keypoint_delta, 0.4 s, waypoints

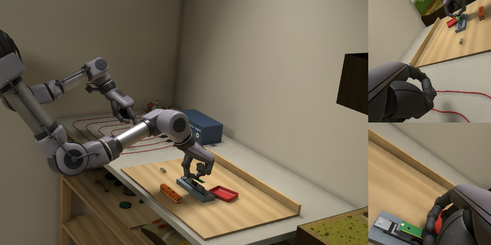R 103 714 1594, 0 100 0, 92 0 39, 1, tips 15 33 108, 21 54 110, 5 44 67, -12 41 60, -27 39 54. L -171 688 1962, 10 99 -6, -94 12 32, 0, tips 33 -78 95, 26 -110 121, 5 -40 64, -11 -37 59, -27 -36 54. Base. Camera 769, 3 32 95, 100 -9 0

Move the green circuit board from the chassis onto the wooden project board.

R532497552495498512487499508t500502499i500498498m500500500r500500500l500500500 L500500500t500500500i500501500m500500501r500500501l500500500 B500500500
